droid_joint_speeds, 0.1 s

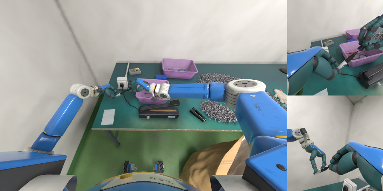R joints 68 45 -90 92 63 24 42, 572 90 315, 1 83 -56, 57 46 68, 4, tips 15 37 124, 22 53 124, 4 59 125. L joints 14 40 -9 108 56 -63 35, 571 194 252, 0 -57 -82, -100 0 1, 6, tips 16 -38 122, 19 -58 124, 5 -58 123. Torso joints 716. Base. Head 0 49. Camera 132 1 754, 66 0 -75, 0 -100 0

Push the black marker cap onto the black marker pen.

[-0.01, -0.02, -0.01, -0.02, -0.01, 0.01, 0.00, 1.00, 0.000, 0.000, 0.000, 0.000, 0.000, 0.000, 0.000, 0.000, 0.000, 0.00, 0.00, 0.00, 0.00, 0.00, 0.00, 0.00, 1.00, 0.000, 0.000, 0.000, 0.000, 0.000, 0.000, 0.000, 0.000, 0.000, 0.000, 0.000, 0.000, 0.00, 0.00, 0.00]
